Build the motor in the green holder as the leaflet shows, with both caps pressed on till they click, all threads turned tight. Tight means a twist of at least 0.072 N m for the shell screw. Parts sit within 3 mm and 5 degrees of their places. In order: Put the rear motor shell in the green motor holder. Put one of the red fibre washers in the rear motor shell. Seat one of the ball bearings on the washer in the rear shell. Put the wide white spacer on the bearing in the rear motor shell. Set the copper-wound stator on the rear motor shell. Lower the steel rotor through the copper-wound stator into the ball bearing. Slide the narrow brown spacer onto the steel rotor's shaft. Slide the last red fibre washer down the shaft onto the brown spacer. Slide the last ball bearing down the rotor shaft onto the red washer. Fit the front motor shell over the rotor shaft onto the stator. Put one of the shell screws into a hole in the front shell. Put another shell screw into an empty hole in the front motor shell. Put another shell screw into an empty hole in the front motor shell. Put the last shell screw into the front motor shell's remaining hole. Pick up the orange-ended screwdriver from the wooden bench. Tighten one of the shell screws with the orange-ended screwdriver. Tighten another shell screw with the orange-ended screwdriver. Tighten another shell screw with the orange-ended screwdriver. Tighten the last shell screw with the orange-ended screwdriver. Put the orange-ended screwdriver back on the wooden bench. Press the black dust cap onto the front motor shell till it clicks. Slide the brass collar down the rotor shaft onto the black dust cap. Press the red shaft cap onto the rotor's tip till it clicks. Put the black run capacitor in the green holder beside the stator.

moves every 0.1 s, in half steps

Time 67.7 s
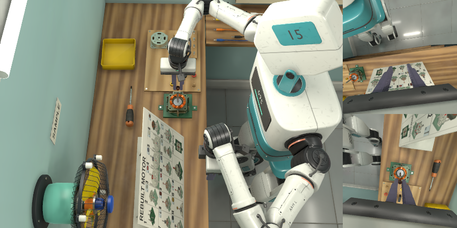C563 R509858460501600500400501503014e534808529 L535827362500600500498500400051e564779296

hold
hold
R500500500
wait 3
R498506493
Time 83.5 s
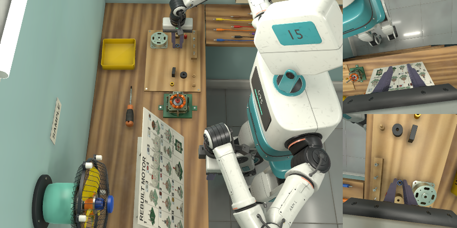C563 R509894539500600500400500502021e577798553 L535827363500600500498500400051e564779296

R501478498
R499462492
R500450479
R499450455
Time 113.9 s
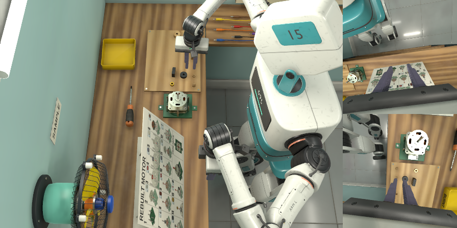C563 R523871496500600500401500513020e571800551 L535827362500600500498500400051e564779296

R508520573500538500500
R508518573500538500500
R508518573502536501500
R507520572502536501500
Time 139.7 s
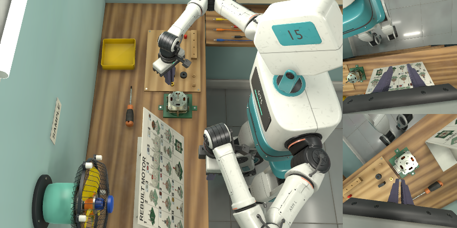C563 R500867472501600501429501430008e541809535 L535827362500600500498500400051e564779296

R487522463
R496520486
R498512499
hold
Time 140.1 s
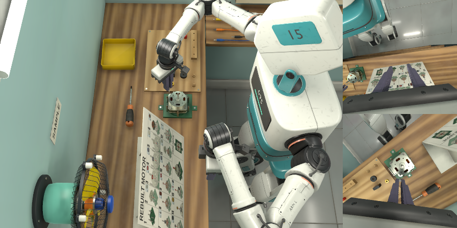C563 R499870468500600501429501430008e538811531 L535826363500600500498500400051e564779296

hold
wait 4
R504508495
R507516492
R508522494
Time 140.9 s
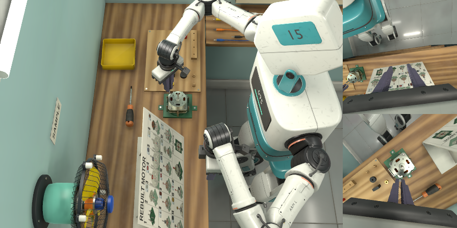C563 R499872468500600501429501430008e538812531 L535827363500600500498500400051e564779296

R505524497
R501520498
R498518499
R500520500
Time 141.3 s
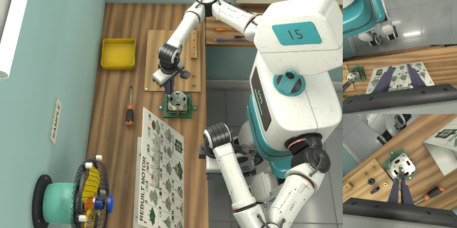C563 R500876467500600501429501430008e538814531 L535827363500600500498500400051e564779296

R500522500
R500518500499500502500
R500514500
hold
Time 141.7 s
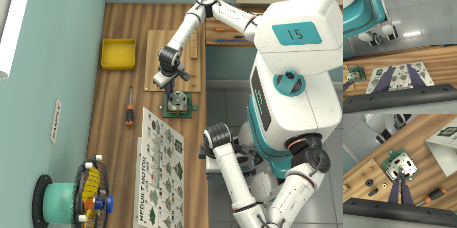C563 R500880467500600500429500430008e539815531 L535827363500600500498500400051e564779296

hold
hold
R500500500500500500510
R500500500500500500506
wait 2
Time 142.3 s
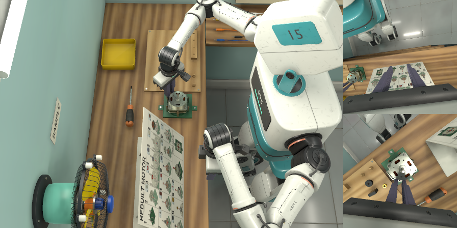C563 R500881467500600500429500430014e539815531 L535827363500600500498500400051e564779296

hold
hold
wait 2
R500490500
R500478500
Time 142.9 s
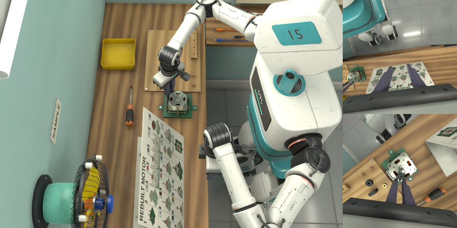C563 R500879467500600500429500430014e539815531 L535827363500600500498500400051e564779296

R497462500500502500500
R489452501501506498537
R469460499503514500500
R450476499503522500500
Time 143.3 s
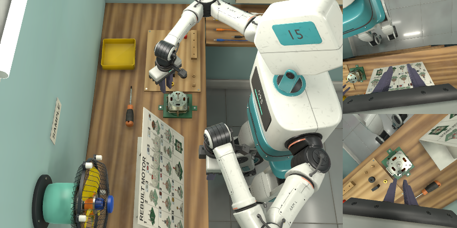C563 R495871467500600501424501435033e537812530 L535827363500600500498500400051e564779296

R436490498503530503500
R428498498503534503500
R426502497503536503500
R427504493503536503500
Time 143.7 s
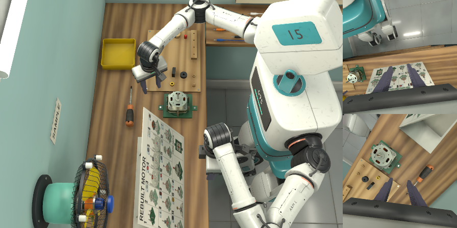C563 R480870466500600503410501457051e530812522 L535827363500600500498500400051e564779296

R429506484505536504500
R433510477506534502500
R438516468506534502500
R444518457505534504500
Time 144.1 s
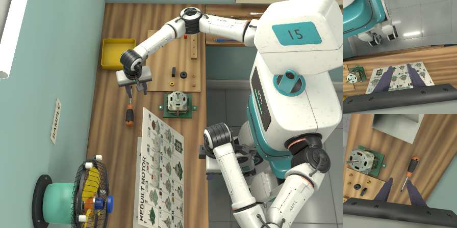C563 R466873461501600507402502483051e522812508 L535827363500600500498500400051e564779296

R455522445503532505500
R464528435502526504500
R472536426503516503500
R479538424502508501500
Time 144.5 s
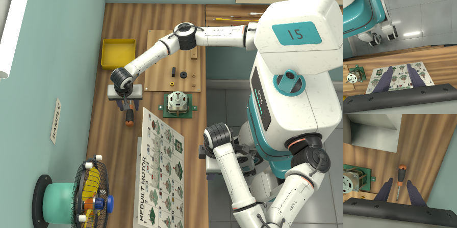C563 R459879446501600509400501499051e516814490 L535827363500600500498500400051e564779296

R488530440
R494522464
R497512485
hold
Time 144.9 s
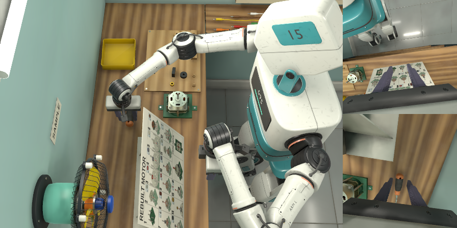C563 R458883439501600509400501500051e515815480 L535827363500600500498500400051e564779296

R498500499499500502500
hold
hold
hold
hold
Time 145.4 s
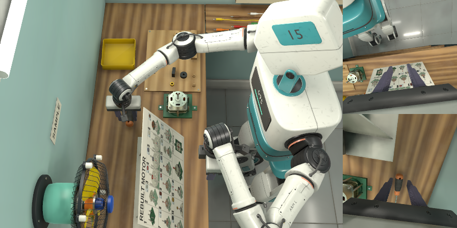C563 R457883439500600509400500500051e515815481 L535827363500600500498500400051e564779296

R502512501
R502524501
R503534503
R503538500
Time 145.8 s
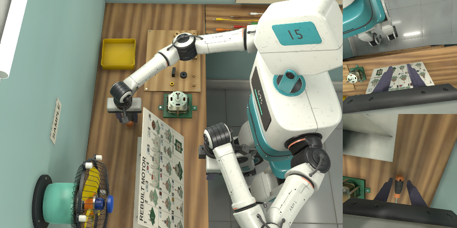C563 R458889439500600509400500500051e516817481 L535827363500600500498500400051e564779296

R502536501
R502532501
R499524502
R499516502
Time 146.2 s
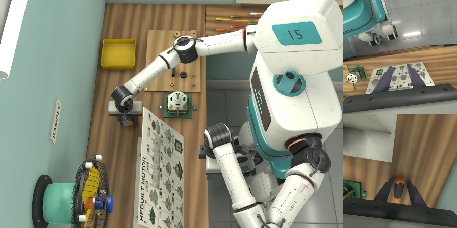C563 R458895440501600509400501500051e517820480 L535827363500600500498500400051e564779296

R500508500
hold
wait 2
R500500500500500500471
hold
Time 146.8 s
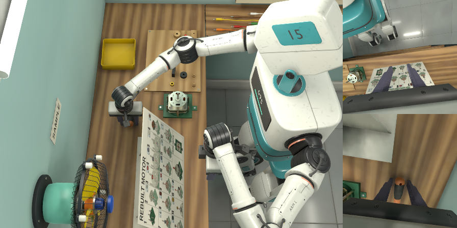C563 R458896440500600509400500500051e517820480 L535827363500600500498500400051e564779296

hold
hold
hold
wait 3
R500488497
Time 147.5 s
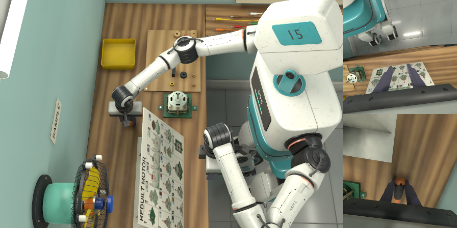C563 R458896440500600509400500500033e517820480 L535827363500600500498500400051e564779296

R500470494492500501500
R501436490467500501500
R502402491443500499500
R502380501425500498500
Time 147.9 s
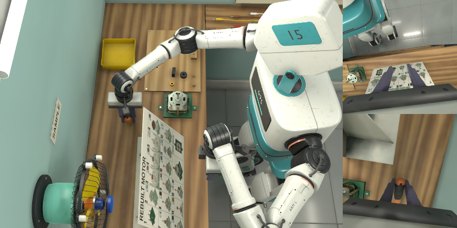C563 R458886438500600492400500500033e518818493 L535827362500600500498500400051e564779296

R501372514412500498500
R500376534406500498500
R500386552405500500500
R498406572402500500500
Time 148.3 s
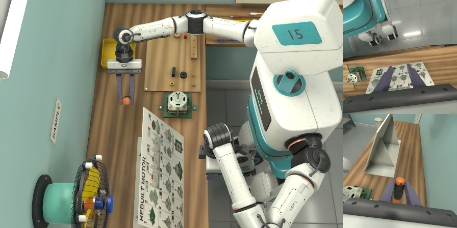C563 R458857444501569427400501500033e529823516 L535827363500600500498500400051e564779296

R498428582406500501500
R498464575423500500500
R500494555446500501500
R501514527470500501500
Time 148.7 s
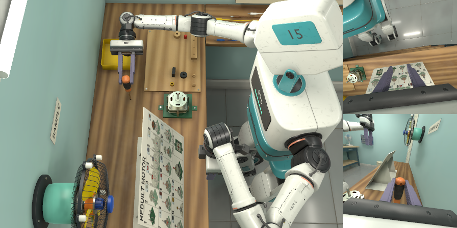C563 R458847459500522403400500500033e532829516 L535826363500600500498500400051e564779296

R499522507
R501520498
R501514498
R500508500
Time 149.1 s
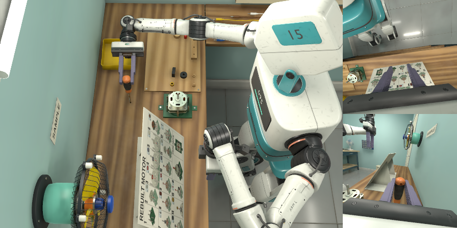C563 R458851461500514401400499500033e531830513 L535826362500600500498500400051e564779296

hold
hold
hold
R500508500501500498508
hold
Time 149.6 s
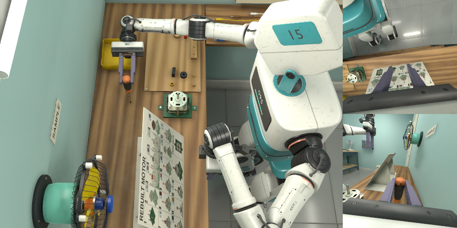C563 R458851461500514401400499499033e530830513 L535827362500600500498500400051e564779296

R501508498503500500500
R501508498506500500500
R500510500514500499500
R499512502523500498500
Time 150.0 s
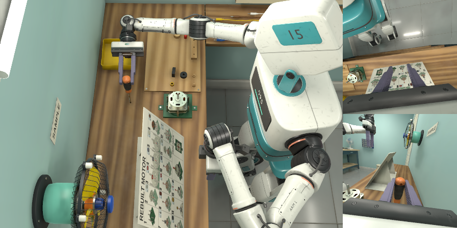C563 R458851461501518402400500499033e531830514 L535827362500600500498500400051e564779296

R500514503533500499508
R499514504537502500500
R500514503540502500500
R500514503540500500500
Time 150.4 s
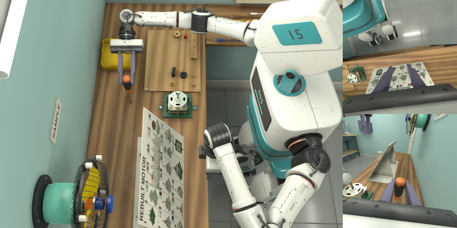C563 R458852461500542409400500500033e533826520 L535827363500600500498500400051e564779296

R499514504540500500500
R499512504538502499500
R499512504538502499500
R499510504540500500500
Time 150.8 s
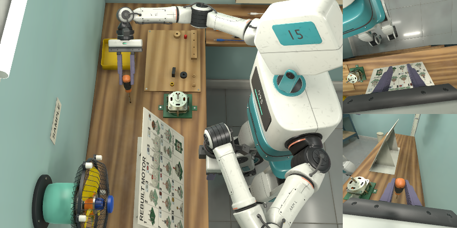C563 R458853461500563422400500500033e532820521 L535827362500600500498500400051e564779296

R500510506540500500500
R500508503537500500500
R500506503537500500508
R500506503537500500500
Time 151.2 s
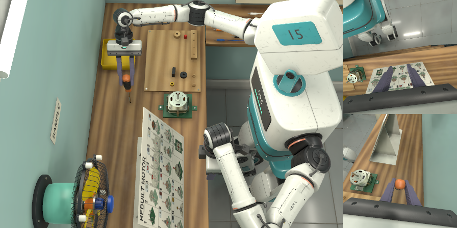C563 R458855463500585447400500500032e528814519 L535827363500600500498500400051e564779296

R500504503537500500500
R500504506537500500500
R499506504537500500500
R499508504538500499500
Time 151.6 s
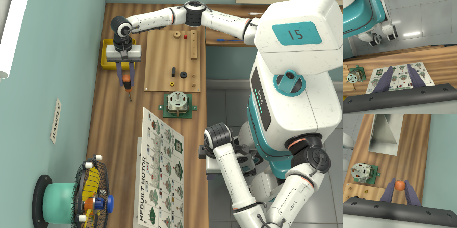C563 R458856463500595469400500500032e524809514 L535827362500600500498500400051e564779296

R499512504537500500500
R500512506534500500500
R500512506527500499500
R500510503517500499500
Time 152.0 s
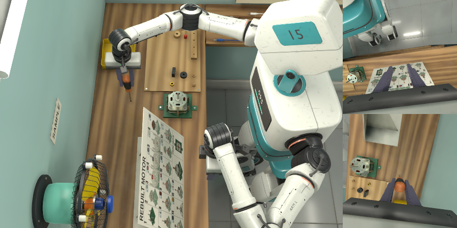C563 R458857464500600497400500500032e520805506 L535826362500600500498500400051e564779296

R500510503508500499500
hold
hold
R500508500498500499490
hold
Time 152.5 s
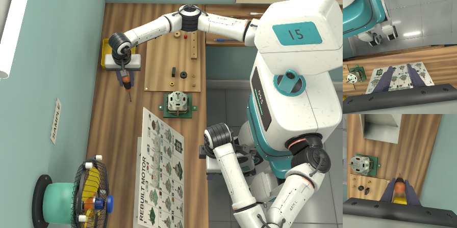C563 R458857464500600501400500500032e519805505 L535827362500600500498500400051e564779296

hold
hold
hold
hold
R515496495498476499500
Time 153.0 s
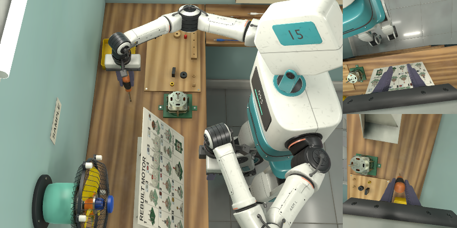C563 R458857464500600501400500498031e519805505 L535827362500600500498500400051e564779296

R532480491498448499500
R548456484497422500500e514476533
R564440478497402500500e514452536 Le501498498
R569436478498392499500e517440533 Le500500500
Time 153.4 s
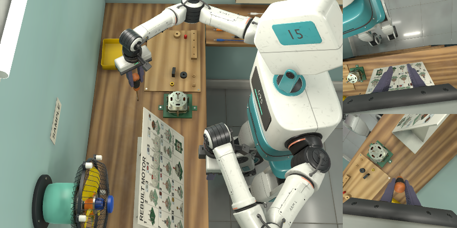C563 R470847461499600500421499439031e522800511 L535827363500600500498500400051e564779296

R571436479500390497500e516438527
R571438479500388497500e514436517
R569440478500388497500e515440513
R568452479500390497500e515450510
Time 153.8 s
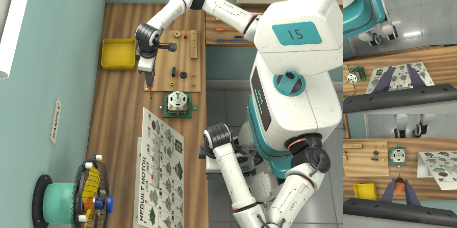C563 R483836457500600500482500402031e525787516 L535827363500600500498500400051e564779296

R565464480500390497500e512472510
R565478480498390499500e508492509
R562488480500394500500e503500505
R550494485501412498500
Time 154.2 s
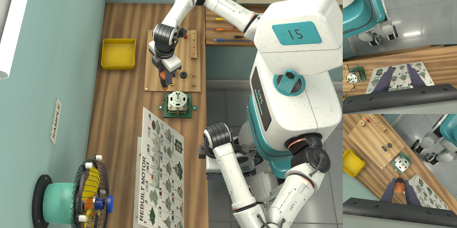C563 R498830452499600501566501425031e527783518 L535826363500600500498500400051e564779296

R535498488501438498500
R518502492498468499500
R505500497498490499500
hold
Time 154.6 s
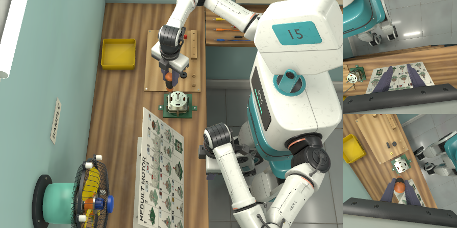C563 R502830451500600500581500441031e527784518 L535827363500600500498500400051e564779296

R500500500500500500500
hold
hold
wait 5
R500516500
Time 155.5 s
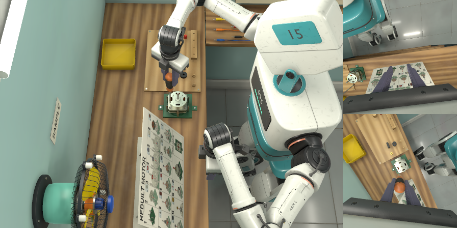C563 R502831451500600500581500441031e527784518 L535827362500600500498500400051e564779296

R500532500
R500536500
R498532499
R500526500
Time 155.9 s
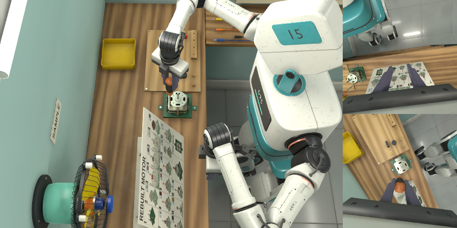C563 R502838451500600500581500441031e527787519 L535827363500600500498500400051e564779296

R500520500
R500514500
R500510500
R500508500
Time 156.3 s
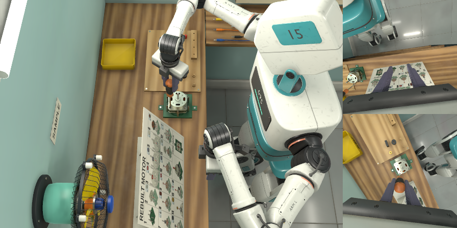C563 R502841451500600500581500441031e527789520 L535827363500600500498500400051e564779296

R500504500500508500500
R501504498500548500500
R500504497500590500500e503490503
R501504496499610502500
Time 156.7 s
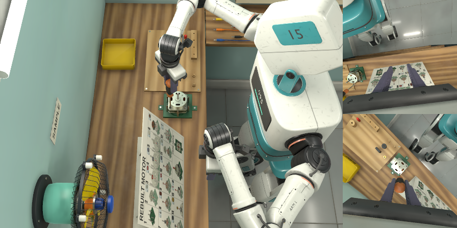C563 R502841451501600500547500412031e527788520 L535827362500600500498500400051e564779296

R501504496499614502500
R500504494500616500500
R498506496500616500500e500490497
R498504496500616500500
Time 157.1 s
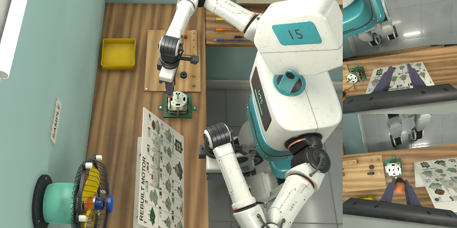C563 R502841450501600500464500407031e527786519 L535826362500600500498500400051e564779296

R497502497499614502500
R497504497500614500500
R495504496500614500500e501488498
R494504498500614500500
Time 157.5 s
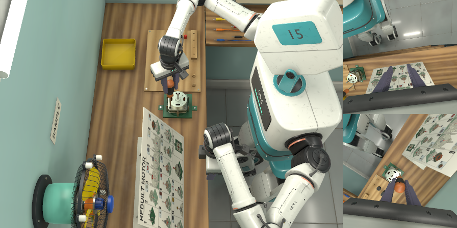C563 R501841449500600500406500467031e527784519 L535827362500600500498500400051e564779296

R496502499500614500500
R494502500500614500500
R496504502500614500500e504486501
R496504502500614500500
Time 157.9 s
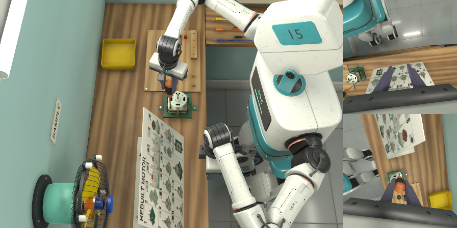C563 R500841449500600499413500550031e528782519 L535827362500600500498500400051e564779296

R497502503500614500500
R497502503500614500500
R497504503500614500500
R499502504500614500500e506486502
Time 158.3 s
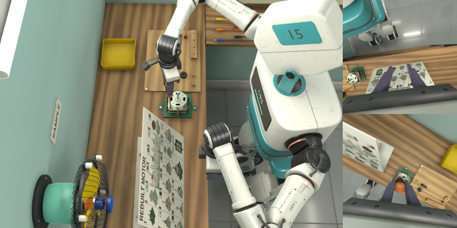C563 R500841450500600500481500598031e529780519 L535826363500600500498500400051e564779296

R500502503500614500500
R502504504500614500500
R502504504500614500500
R503504503500614500500e506486502
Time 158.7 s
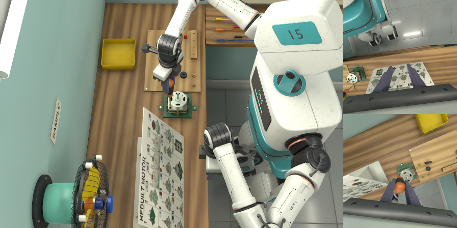C563 R500841451500600500562500579031e530778520 L535826363500600500498500400051e564779296

R503504503500614500500
R504504501500614500500
R504502501500606500500
R502502501500568500500
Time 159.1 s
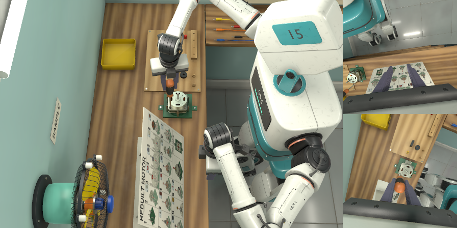C563 R501841451500600501598500517031e531775520 L535827363500600500498500400051e564779296

hold
hold
hold
R500496500499494502500
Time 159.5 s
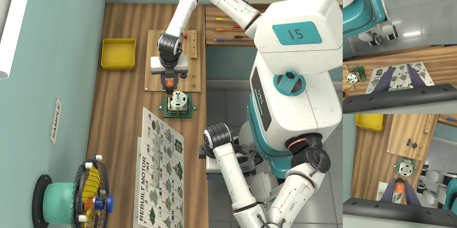C563 R501841451500600501600500507031e531775520 L535827362500600500498500400051e564779296

R500490500499482502500
R496490499500444500500
R494494498500406500500e497504497
R495498496500388500500
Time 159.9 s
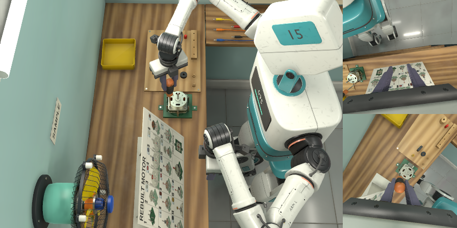C563 R500840451500600500584500554031e531775520 L535827362500600500498500400051e564779296

R497498497500386500500
R497500497500386500500
R498500496500386500500e496508499
R500500494500386500500
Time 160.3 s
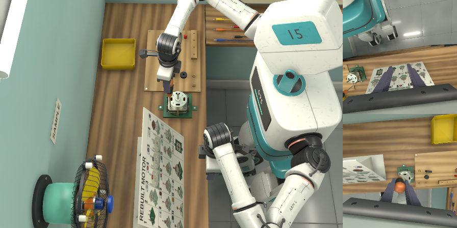C563 R500840450500600500514500599031e529778519 L535826363500600500498500400051e564779296

R501500496500386500500
R501500496500386500500
R501498496500386500500
R503500497500386500500e498506499
